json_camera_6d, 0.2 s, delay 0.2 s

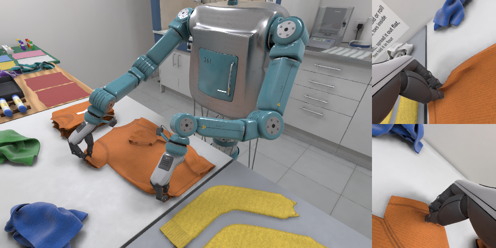R -372 119 795, 0 85 53, -83 29 -47, 0, tips 14 39 126, 21 52 126, 3 51 125. L -69 212 647, 0 84 54, 45 -48 75, 0, tips 15 -36 126, 23 -51 126, 4 -51 126. Base. Camera 1364, 0 -84 -54
{"right": {"position": [-0.372, 0.119, 0.795], "rotation": [0.552, 0.440, -0.708, -0.834, 0.295, -0.467], "gripper": 0.000, "thumb": [0.014, 0.039, 0.126], "index": [0.021, 0.052, 0.126], "middle": [0.003, 0.051, 0.125]}, "left": {"position": [-0.069, 0.212, 0.647], "rotation": [-0.894, -0.243, 0.376, 0.448, -0.483, 0.753], "gripper": 0.000, "thumb": [0.015, -0.036, 0.126], "index": [0.023, -0.051, 0.126], "middle": [0.004, -0.051, 0.126]}, "base": [0.000, 0.000, 0.000]}

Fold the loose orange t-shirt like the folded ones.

{"right": {"position": [-0.367, 0.095, 0.786], "rotation": [0.572, 0.432, -0.697, -0.820, 0.278, -0.501], "gripper": 0.000, "thumb": [0.016, 0.053, 0.121], "index": [0.020, 0.042, 0.123], "middle": [0.004, 0.047, 0.124]}, "left": {"position": [-0.068, 0.206, 0.646], "rotation": [-0.873, -0.261, 0.413, 0.488, -0.429, 0.760], "gripper": 0.000, "thumb": [0.016, -0.051, 0.121], "index": [0.021, -0.041, 0.122], "middle": [0.004, -0.047, 0.124]}, "base": [0.000, 0.000, 0.000]}
